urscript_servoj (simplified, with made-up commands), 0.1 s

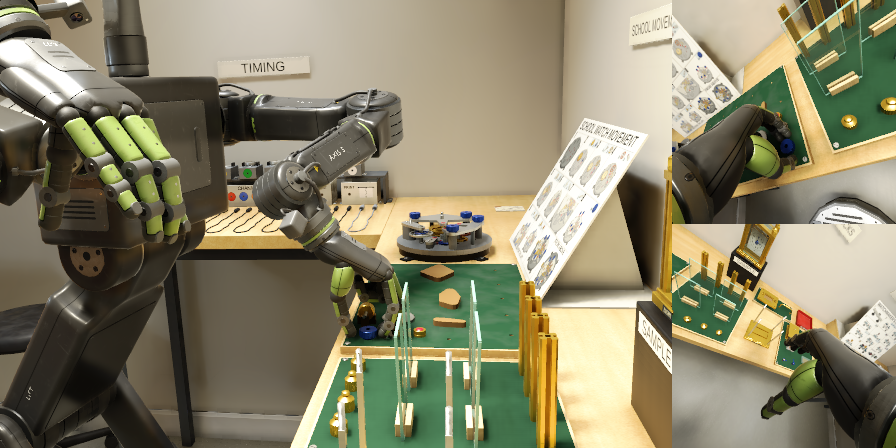R joints -18 79 60 116 86 -97 17, 350 -458 254, 0 0 -100, 100 0 0, 96, tips 15 -12 123, 21 106 124, 4 106 125, -13 107 122, -28 104 102. L joints 89 0 -104 103 55 -98 126, 417 -60 16, 0 0 -100, -94 -35 0, 29, tips 16 -25 124, 24 -69 126, 7 -69 125, -10 -40 66, -21 -39 59. Torso joints 429. Base. Camera 683 -835 344, -36 91 -21, 93 35 -5
right: servoj([-0.3140, 1.3857, 1.0482, 2.0206, 1.5094, -1.6895, 0.2894])
right: rq_move(0)
right: set_thumb([0.015, -0.012, 0.123])
right: set_index([0.021, 0.106, 0.124])
right: set_middle([0.004, 0.106, 0.125])
right: set_ring([-0.013, 0.107, 0.122])
right: set_little([-0.028, 0.104, 0.102])
left: servoj([1.5488, 0.0051, -1.8233, 1.7912, 0.9628, -1.7030, 2.1905])
left: rq_move(177)
left: set_thumb([0.016, -0.025, 0.124])
left: set_index([0.024, -0.069, 0.126])
left: set_middle([0.007, -0.069, 0.125])
left: set_ring([-0.010, -0.040, 0.066])
left: set_little([-0.021, -0.039, 0.059])
set_torso([0.429])
set_base([0.000, 0.000, 0.0000])

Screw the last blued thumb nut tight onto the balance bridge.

left: rq_move(201)
left: set_thumb([0.015, -0.030, 0.124])
left: set_index([0.024, -0.063, 0.126])
left: set_middle([0.007, -0.065, 0.125])
set_base([0.000, 0.000, -0.0001])
